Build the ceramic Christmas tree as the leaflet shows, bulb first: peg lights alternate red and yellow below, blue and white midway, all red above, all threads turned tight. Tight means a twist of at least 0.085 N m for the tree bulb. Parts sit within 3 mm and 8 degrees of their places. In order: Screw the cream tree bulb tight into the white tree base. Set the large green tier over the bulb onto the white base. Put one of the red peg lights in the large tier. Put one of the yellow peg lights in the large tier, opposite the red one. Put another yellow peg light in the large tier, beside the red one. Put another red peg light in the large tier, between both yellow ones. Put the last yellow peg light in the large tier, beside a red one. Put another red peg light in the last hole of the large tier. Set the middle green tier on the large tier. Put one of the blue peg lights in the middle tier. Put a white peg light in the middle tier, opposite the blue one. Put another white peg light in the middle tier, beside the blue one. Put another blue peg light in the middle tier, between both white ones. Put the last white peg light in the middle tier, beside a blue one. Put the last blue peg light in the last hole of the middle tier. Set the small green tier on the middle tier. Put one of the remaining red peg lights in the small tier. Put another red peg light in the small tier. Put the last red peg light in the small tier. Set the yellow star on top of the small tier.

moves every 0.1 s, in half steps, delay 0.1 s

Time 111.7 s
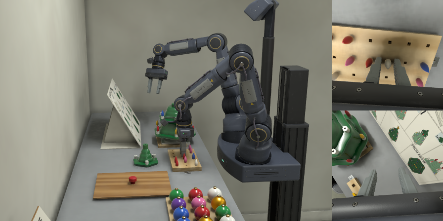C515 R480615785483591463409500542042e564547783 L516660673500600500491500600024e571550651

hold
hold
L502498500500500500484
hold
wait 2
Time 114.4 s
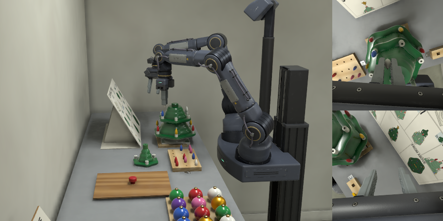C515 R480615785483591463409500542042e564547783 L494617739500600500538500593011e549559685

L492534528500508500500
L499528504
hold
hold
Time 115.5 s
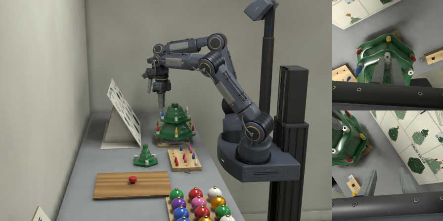C515 R480615785483591463409500542042e564547783 L492623744500600500542500591011e547561688

hold
L502504498
L500510498
L500512498
L502510498
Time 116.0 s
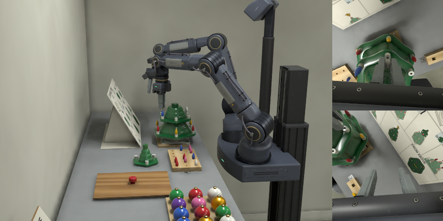C515 R480615785483591463409500542042e564547783 L492625744500600500542500591011e546561688

L504508497
L502508500
hold
hold
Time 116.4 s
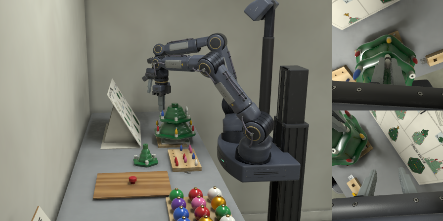C515 R480615785483591463409500542042e564547783 L492627744500600500542500591011e546561688

hold
L504502497
L504506497500500502513
L502504498
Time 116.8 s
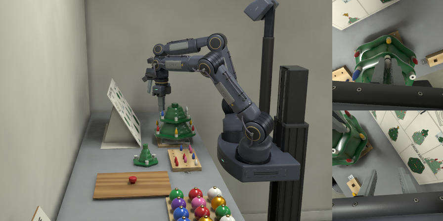C515 R480615785483591463409500542042e564547783 L492628744500600500542500591011e546561688

hold
hold
hold
hold
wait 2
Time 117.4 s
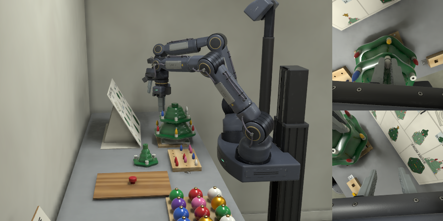C515 R480615785483591463409500542042e564547783 L492628744500600500542500591014e546561688

hold
hold
L502494498
L504478497
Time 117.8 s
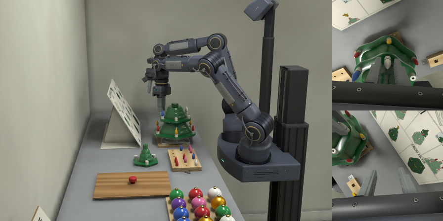C515 R480615785483591463409500542042e564547783 L492628744500600500542500591024e546561688

L505458495500502500500
L511440480500506500500
L520434460500512500500e516480463
L531454430500516500500e528472437
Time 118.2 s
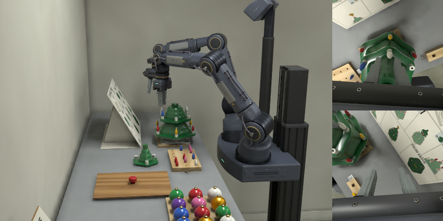C515 R480615786483591463409500542042e564547783 L494616740499600500547500588024e549558684

L539484408500518500500
L544500399500520500500
L546510401500520498500
L545520403500520498500
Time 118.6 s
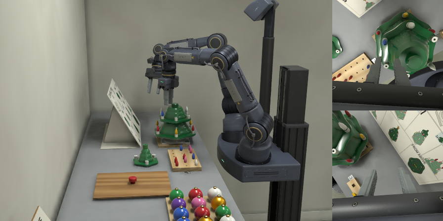C515 R481615785483591463409500542042e564547783 L503615719500600500559500581024e560551666

L544528401500520500500
L540544410500518500500
L537560419498518500500
L528576438498520498500
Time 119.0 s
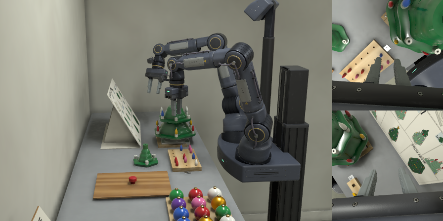C515 R481614785483591463409500542042e564547783 L511625700499600500570500571024e572549653

L524590449500520498500
L516598465500518500500
L511594480500516500500
L507582491500514500500
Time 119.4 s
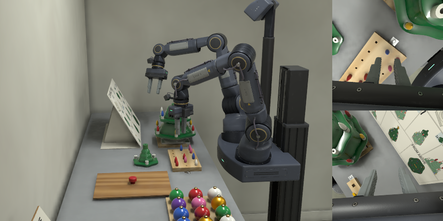C515 R480614785483591463409500542042e564547783 L514646692500600500580500561024e570550651

L504566497
L502550498500504502500
L502540500
L502522500
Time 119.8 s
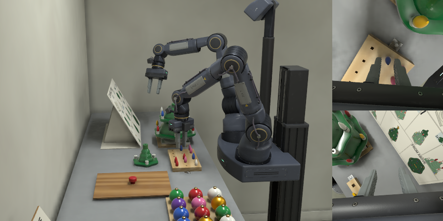C515 R480615785483591463409500542042e564547783 L515659691500600500582500557024e563552652

hold
hold
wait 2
L500500502
hold
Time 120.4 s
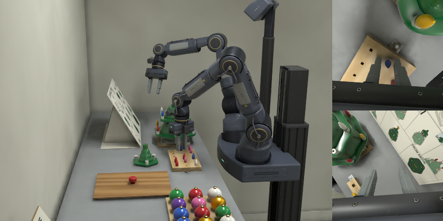C515 R480615785483591463409500542042e564547783 L514660691500600500582500557024e563553652

hold
L500498500
hold
hold
L504500499500500500483
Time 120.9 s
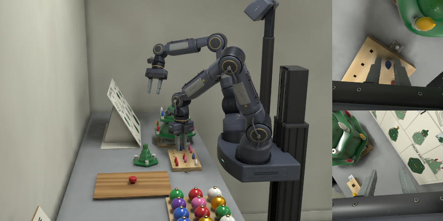C515 R480615785483591463409500542042e564547783 L514660692500600500582500557024e563553652

hold
L502498500
hold
hold
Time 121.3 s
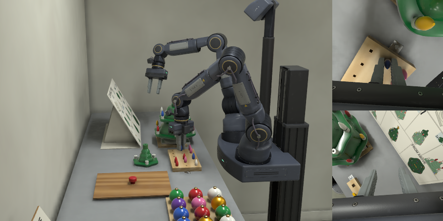C515 R480615785483591463409500542042e564547783 L514660692500600500582500557012e563553652

hold
L502488500
L502470500
L502444502500504500500
L501420506500512500500
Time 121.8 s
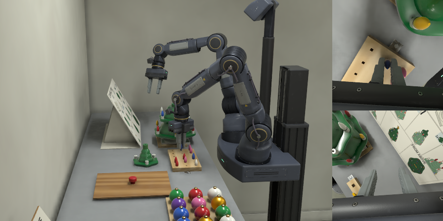C515 R480615785483591463409500542042e564547783 L514653692500600500583500556012e566551651

L500402512500516500500
L499398520500516500500
L498400535500516498500
L496408547498516498500
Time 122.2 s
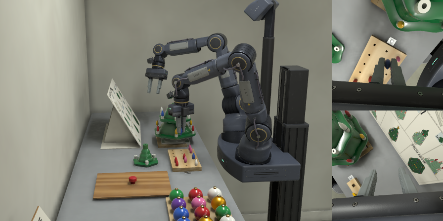C515 R481614785483591463409500542042e564547783 L514631697500600500589500545012e573549651

L494420562498516500500
L493430578500516500500
L490446587500516500500
L490458597500518500500
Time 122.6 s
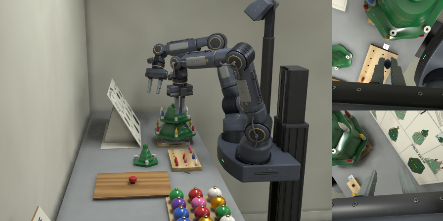C515 R480614785483591463409500542042e564547783 L512617710500600500593500536012e567550658

L490474599500516500500
L491484603502516500500
L489490605502516500500
L489500601500516502500
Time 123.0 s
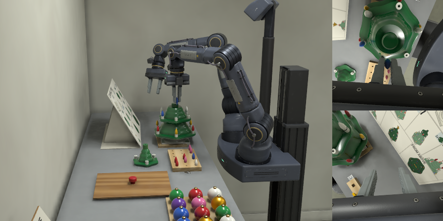C515 R480615785483591463409500542042e564547783 L510612733501600500597499523012e556553673

L490518595500516502500
L494540582500516502500
L495550554502512502500
L500546522502508500500
